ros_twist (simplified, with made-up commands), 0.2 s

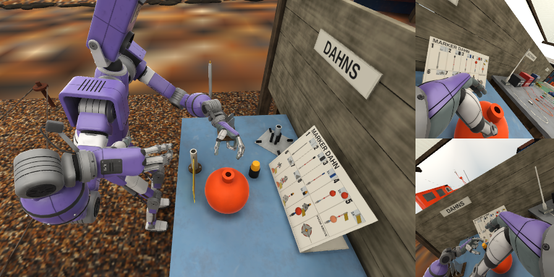R 262 -402 1281, 27 84 -47, 95 -31 0, 96, tips 15 -12 123, 21 106 124, 4 106 125, -13 107 122. L 497 -237 1037, -23 -84 -50, -96 27 0, 71, tips 15 -4 124, 23 -90 126, 7 -91 125, -10 -40 66. Base. Camera 408 -766 1658, 2 71 -71, 100 -4 -2

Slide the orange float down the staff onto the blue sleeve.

right_twist: {linear: {x: 0.000, y: 0.000, z: 0.000}, angular: {x: 0.00, y: 0.00, z: 0.00}}
right_gripper: {position: 0.096}
right_thumb: {thumb_x: 0.000, thumb_y: 0.000, thumb_z: 0.000}
right_index: {index_x: 0.000, index_y: 0.000, index_z: 0.000}
right_middle: {middle_x: 0.000, middle_y: 0.000, middle_z: 0.000}
right_ring: {ring_x: 0.000, ring_y: 0.000, ring_z: 0.000}
left_twist: {linear: {x: 0.063, y: 0.001, z: -0.021}, angular: {x: 0.00, y: 0.00, z: 0.00}}
left_gripper: {position: 0.072}
left_thumb: {thumb_x: 0.000, thumb_y: 0.000, thumb_z: 0.000}
left_index: {index_x: 0.000, index_y: 0.000, index_z: 0.000}
left_middle: {middle_x: 0.000, middle_y: 0.000, middle_z: 0.000}
left_ring: {ring_x: 0.000, ring_y: 0.000, ring_z: 0.000}
cmd_vel: {linear: {x: 0.000, y: 0.000}, angular: {z: 0.00}}
